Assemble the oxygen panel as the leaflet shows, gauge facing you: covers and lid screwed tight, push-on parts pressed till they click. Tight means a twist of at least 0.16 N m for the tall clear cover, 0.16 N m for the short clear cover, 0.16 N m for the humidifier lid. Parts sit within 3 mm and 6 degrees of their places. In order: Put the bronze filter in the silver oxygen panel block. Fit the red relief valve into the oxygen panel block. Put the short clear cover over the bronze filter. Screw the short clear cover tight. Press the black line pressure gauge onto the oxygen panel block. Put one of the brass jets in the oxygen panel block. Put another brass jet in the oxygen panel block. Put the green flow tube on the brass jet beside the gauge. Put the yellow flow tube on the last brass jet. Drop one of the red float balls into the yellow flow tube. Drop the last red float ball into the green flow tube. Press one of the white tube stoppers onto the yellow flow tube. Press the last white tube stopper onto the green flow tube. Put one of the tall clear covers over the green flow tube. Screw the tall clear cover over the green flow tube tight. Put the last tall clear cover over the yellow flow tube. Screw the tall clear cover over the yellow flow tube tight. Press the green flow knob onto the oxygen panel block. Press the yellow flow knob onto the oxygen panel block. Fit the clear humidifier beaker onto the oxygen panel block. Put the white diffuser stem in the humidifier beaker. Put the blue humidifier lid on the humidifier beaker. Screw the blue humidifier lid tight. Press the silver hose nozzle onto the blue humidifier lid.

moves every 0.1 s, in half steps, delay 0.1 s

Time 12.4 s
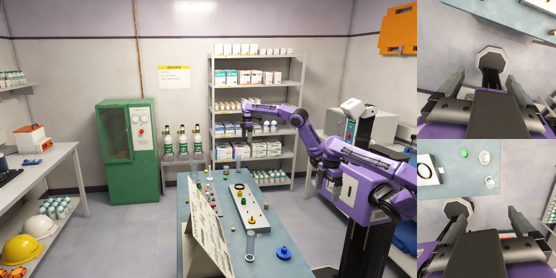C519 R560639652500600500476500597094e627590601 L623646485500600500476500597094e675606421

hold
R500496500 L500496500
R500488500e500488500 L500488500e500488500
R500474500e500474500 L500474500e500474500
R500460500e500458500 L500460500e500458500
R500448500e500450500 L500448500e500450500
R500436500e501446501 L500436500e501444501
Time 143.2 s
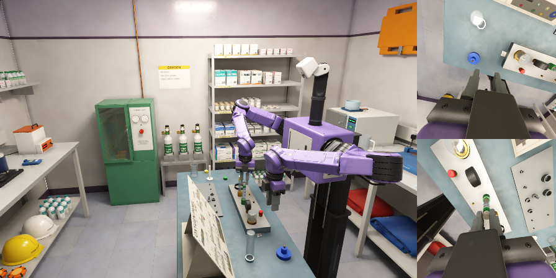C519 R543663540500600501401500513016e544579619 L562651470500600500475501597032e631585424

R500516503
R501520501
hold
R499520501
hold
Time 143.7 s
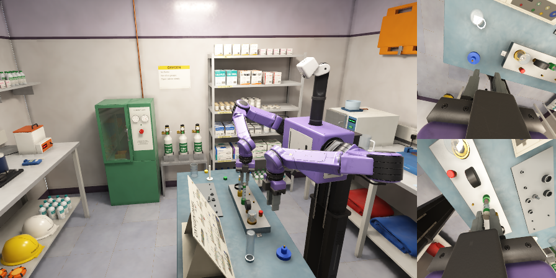C519 R543664540499600500401499513016e544579619 L562651470500600499475501597032e631585424

hold
hold
R500506503 L480506486500496500500
R501500501500500500516 L458514471500492500520
R500498500 L428524450500488500500
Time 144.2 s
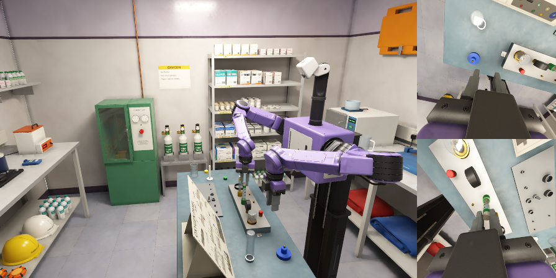C519 R543664541500600501401500513021e544579619 L560652468500600499474501596037e630585425

L407530434500486500500e446500511
L399536426501486501500
R500494503 L403540427500486503500
R499478507500510500500e504492513 L425540444500488503500
R496460518500522500500e511480526 L451536464499490501500
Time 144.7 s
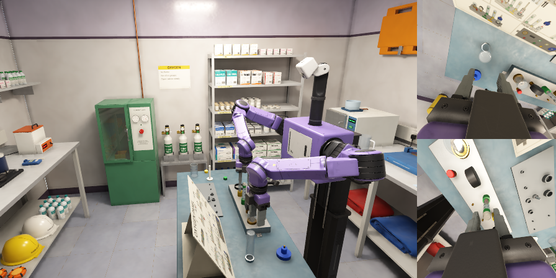C519 R543664541499600500401499513032e544579619 L542658456501600500465500594052e620585427

R488448554500546500500e522468560 L476524484
R480446596500566500500e538462595 L492512494
R474454633500576500500e552468626
R470460651499580499500e563480640
R468466658499578499500e573496642
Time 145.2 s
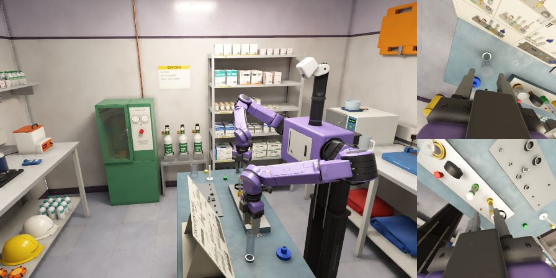C519 R538653560499600500416499554032e552573639 L538663453500600500462500592052e615586429

R467470660501578499500e580512638
R465478658501580499500e584528628
R468488650501582499500e581542614
R477506619501574499500e563538581
R485522582503562500500e539534551
